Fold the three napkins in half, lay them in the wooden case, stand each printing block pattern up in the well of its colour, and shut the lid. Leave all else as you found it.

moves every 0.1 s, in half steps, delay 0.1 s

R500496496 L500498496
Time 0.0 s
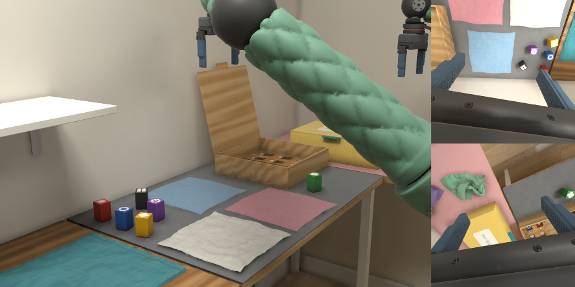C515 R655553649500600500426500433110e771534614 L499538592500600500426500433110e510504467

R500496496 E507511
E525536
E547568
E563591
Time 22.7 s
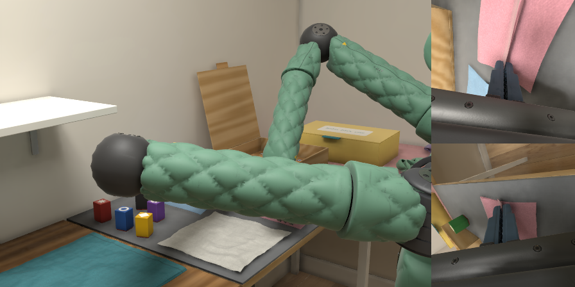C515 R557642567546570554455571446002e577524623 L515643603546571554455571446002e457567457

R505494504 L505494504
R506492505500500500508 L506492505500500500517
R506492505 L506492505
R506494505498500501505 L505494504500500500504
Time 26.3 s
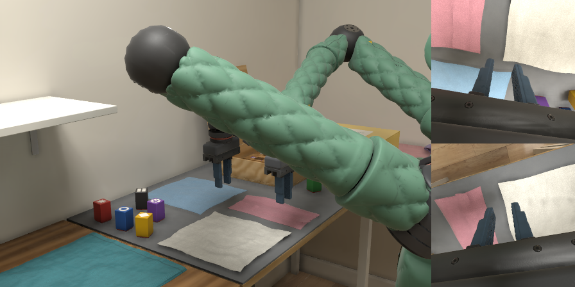C515 R539621548502600502436503423026e603526645 L501621580502600502436503423029e473521463

hold
R502498499
hold
B500499500
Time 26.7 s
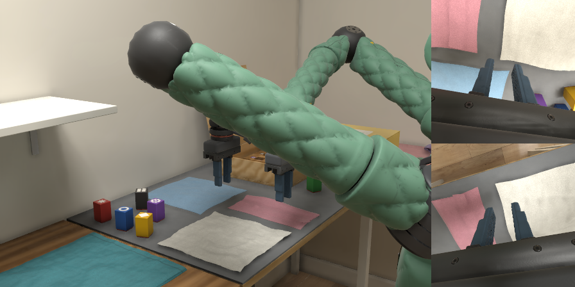C515 R539620547500600500436500423026e605527647 L500620579501600500436500423029e475520464

B501492500
B502480500
B502465501
B502453501
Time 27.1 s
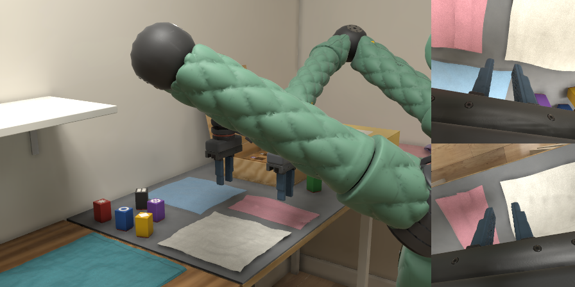C515 R541620551501600500436501423026e607527650 L503620583501600500436501423029e477520467

B503445501
B504442500
B503445500
B503450500
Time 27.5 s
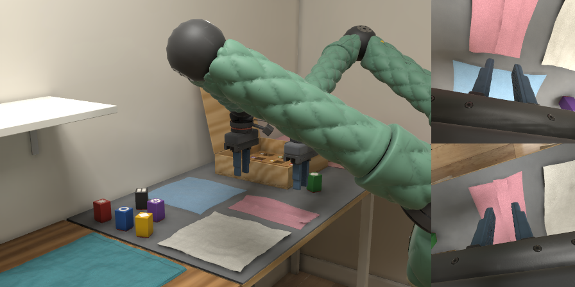C515 R555620571500600500436500423026e620527668 L517620603500600500436500423029e489519485

B502461499
B502472499
hold
hold
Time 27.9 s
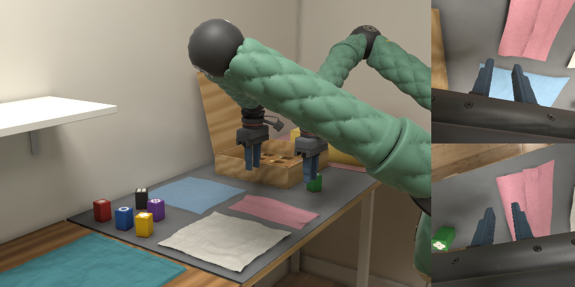C515 R563620583500600500436500423026e628527681 L525620615500600500436500423029e498520499

L498498494
hold
hold
hold
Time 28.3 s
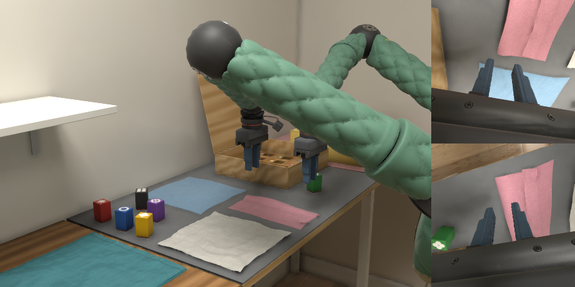C515 R563620582500600500436500423026e629527682 L524620615501600500436501423029e499520500

hold
hold
hold
R504518499 L504516499
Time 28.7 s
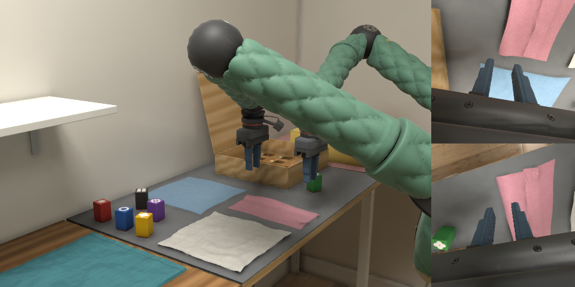C515 R563620583500600500436500423026e629527682 L524620615500600500436500423029e499520500

R508538501 L509538498
R511556501 L512558499
R511562501e479536506 L510562500e490530530
R510558500e480530503 L509558498
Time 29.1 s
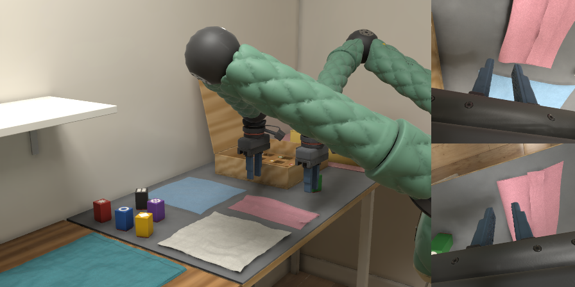C515 R564629583500600500436500423026e627531683 L526630615501600500436500423029e497523502

R507548500 L508546497501498502500
R506538498 L506538498
R503530498 L503528500
R502524499 L503522500
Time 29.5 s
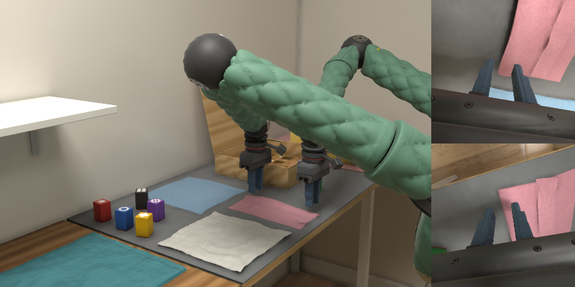C515 R565640583500600500436500423026e622536683 L527640615500600500437500423029e496527506

R502520499 L502520499
R502516499 L502516499
R502514499 L502514499
R501510502 L502508499
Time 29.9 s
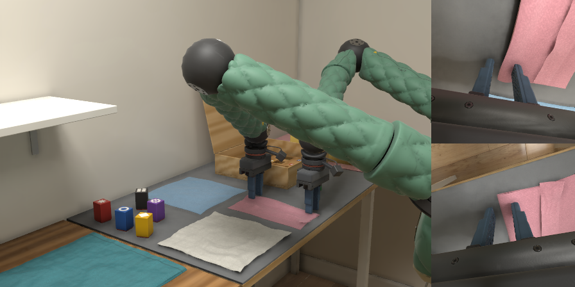C515 R565644583500600500436500423026e621539684 L527644615500600500437500423029e495529507

R501506502 L502504499
hold
R502500499
hold
hold
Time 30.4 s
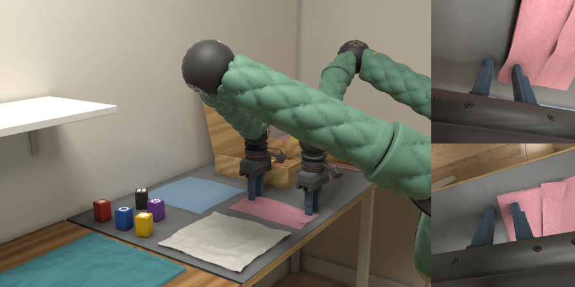C515 R565645583500600500436500423026e620540684 L527645615500600500437500423029e495530508

R500500497501500502496 L500500497500500500493
R499500496501500502491 L499500496500500500488
R499500496 L498500494
R499500496502500499495 L498500494500500500495
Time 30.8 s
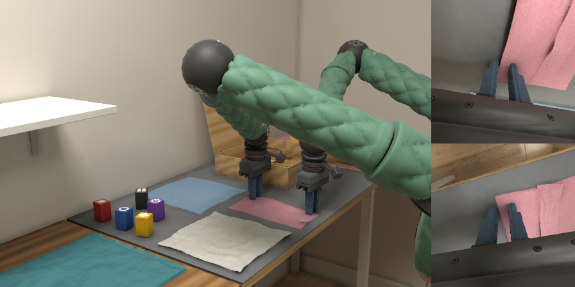C515 R565645583499600500436500423017e620540684 L526645614500600500437500423016e495530508

R498500494 L498500494
R498500494500500500494 L497500492500500500494e498508504
R498500494500500500494 L497500492500500500494e497508502
R498500494500500500495 L497504492e495512504
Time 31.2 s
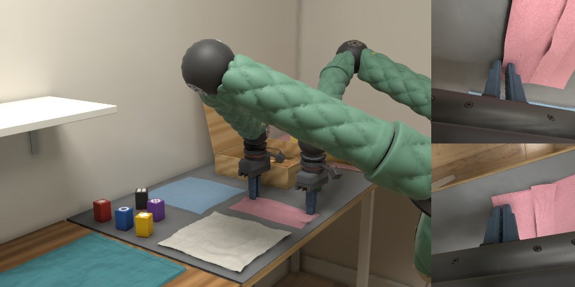C515 R564645582500600500436500423002e619540683 L525645614500600500437500423008e495529507

L497504492e495512504
R499500496
hold
hold
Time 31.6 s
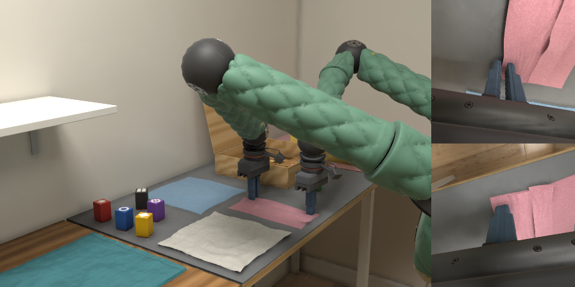C515 R564645581500600500436500423000e618540682 L525645613500600501437500423008e495529506

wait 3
R500496497 L500502497499500498504
R500492497e500500500 L502500499499500498512
R500488497e503496500 L503496500
R502484499500500500513 L506490501500500500508
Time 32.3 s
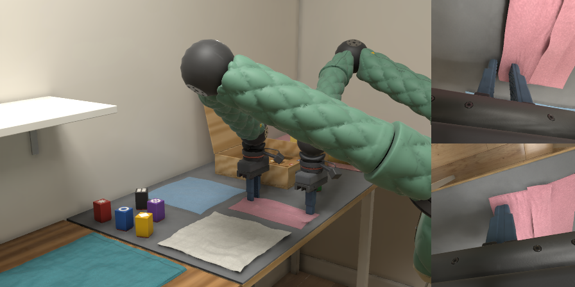C515 R563644581500600500436500423000e618539682 L525645613501600500437500423020e495529506

R502484499 L504486499
R500486497500500500530 L500482497501500502506
R498488494 L498482494
R497490492500500500507 L496484491498500501504
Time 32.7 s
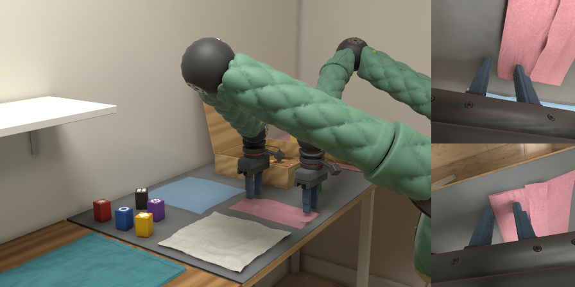C515 R563642581500600500436500423030e619537681 L525642613500600501437501423034e495528505

R496494491 L496492491
R498500491500500500504 L494498492500500500503
R500504493 L496502491
R500502493 L496502491
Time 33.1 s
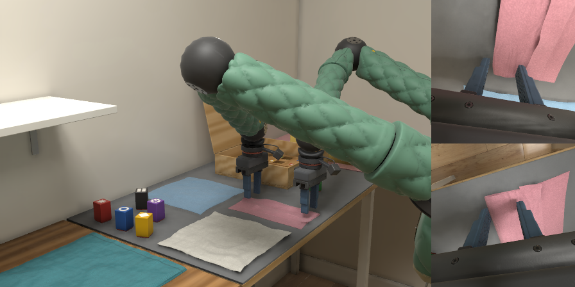C515 R562641579500600500436500423041e617537680 L523641611500600500437500423041e495528503

R501500494
hold
L503498500
hold
hold
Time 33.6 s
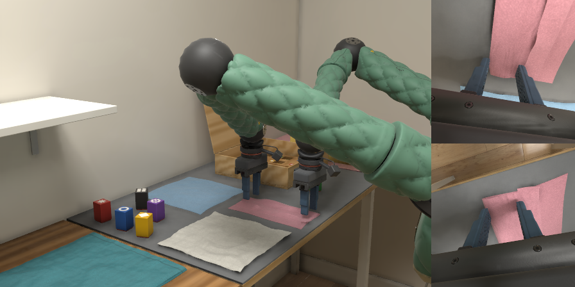C515 R562642578500600500436500423041e616537680 L523642610500600500436500423041e494528501

hold
R503502500 L502502499
R501506502500498500500 L502506496
R502510503 L501510494500498500500
R502510503 L501510494
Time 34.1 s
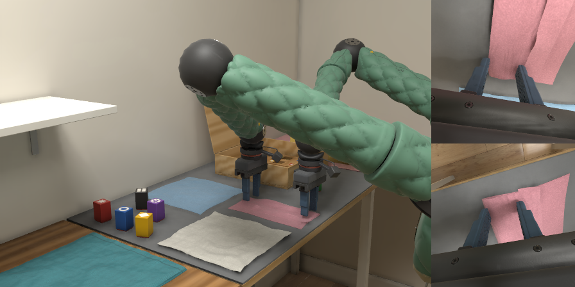C515 R562643579500600500437500422041e616538680 L523643609500600500437500422041e494529501

R503510500500498500500 L500508497500498500500
R503508500 L500506497e497506510
R503504500 Le499506511
hold
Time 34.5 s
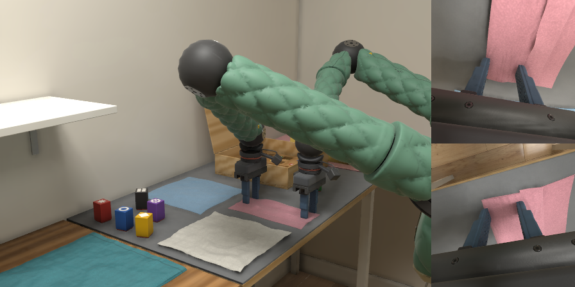C515 R562645579500600500437500422041e615539680 L523645609500600500438500422041e494529502

hold
hold
R502502499501500502494 L500502497500500500495
R500502497501500502490 L499502496500500500490
R499502496 L498502494
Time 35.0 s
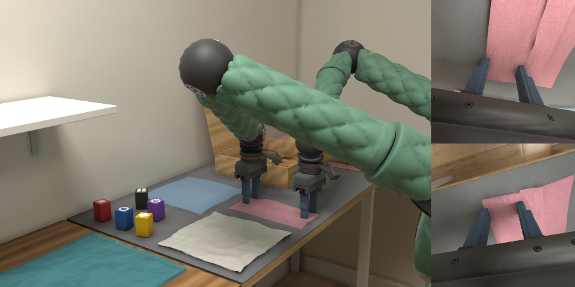C515 R562645579499600500437499422032e615540680 L522645609500600500438500422041e494529501

R499502496502500499494 L498502494500500500492
R498502494 L499502496
R499502496502500499496 L499502496502500499495
R498502494 L498502494
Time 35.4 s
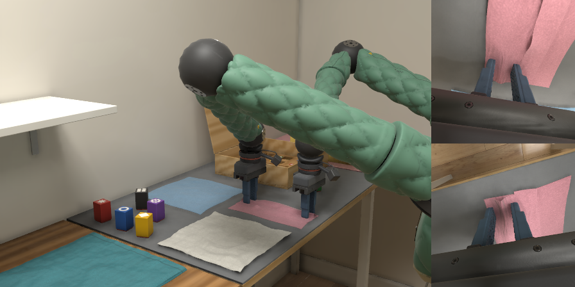C515 R561645578500600500437500422025e614540680 L522645608499600500438499422025e494529501

R498502494500500500494 L498502494500500500495
R498502494 L497502492
R499502496500500500495 L498502494500500500495
R498502494 L498502494
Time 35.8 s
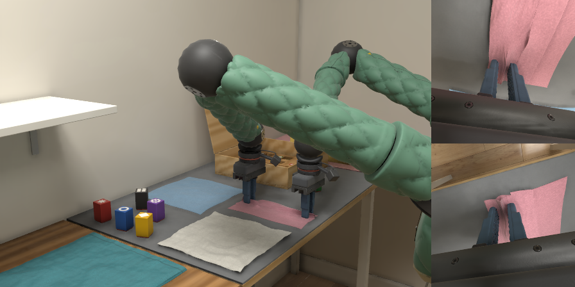C515 R561645577500600500437500422015e613540679 L521645607500600500438500422016e494529499

R498502494500500500495 L498502494500500500494
R497502492500500500495e491504494 L497502492500500500495
R496502495 L497502492500500500495
R498502494 Le491520502
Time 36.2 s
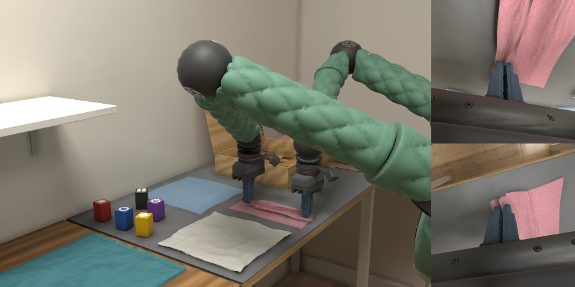C515 R560645576500600500438500422002e612539678 L520645606500600500438500422003e493530498

R499502496 L499502496e487528500
hold
hold
hold
